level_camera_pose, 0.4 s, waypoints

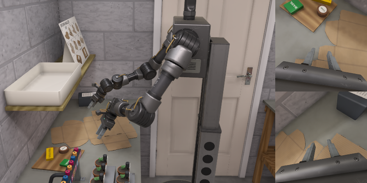R -323 793 1701, -57 81 13, 37 11 92, 40. L -221 807 1338, -51 85 -14, -29 -2 96, 40. Camera 871, 0 37 93, 100 -1 0
R419698675443581513537511592040 L445702584449585486471498596040

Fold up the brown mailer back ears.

R414706669440578482476504597040 L442707587454588488467496594040
